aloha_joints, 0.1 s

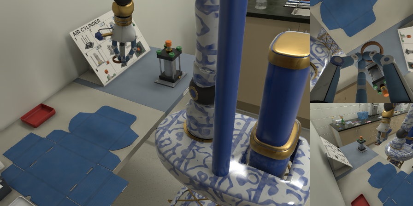R joints 27 -9 22 118 7 61 50, 406 -6 1085, 17 3 -99, 52 -85 6, 1, tips 0 -6 145, 10 6 146, -6 5 145. Torso joints 507. Base. Camera -247 661 1580, 49 -62 -61, -82 -56 -10
[0.474, -0.159, 0.379, 2.055, 0.118, 1.072, 0.875, 0.01, 0.000, -0.006, 0.145, 0.010, 0.006, 0.146, -0.006, 0.005, 0.145, 0.507, 0.000, 0.000, 0.000]

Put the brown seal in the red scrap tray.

[0.475, -0.160, 0.376, 2.056, 0.120, 1.073, 0.871, 0.00, 0.000, 0.003, 0.140, -0.007, -0.004, 0.135, 0.007, 0.000, 0.137, 0.507, 0.001, 0.011, 0.000]
